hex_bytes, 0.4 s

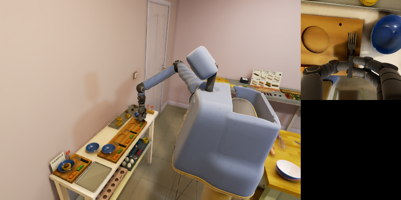R -43 953 1396, 3 100 5, 39 -5 92, 9, tips 0 -17 158, 15 15 160, -15 15 160. Base. Camera 994, 2 46 89, 100 -5 0

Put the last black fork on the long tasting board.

8008008178057FB7F4FFF8008008008008008008008008008007FF7FD
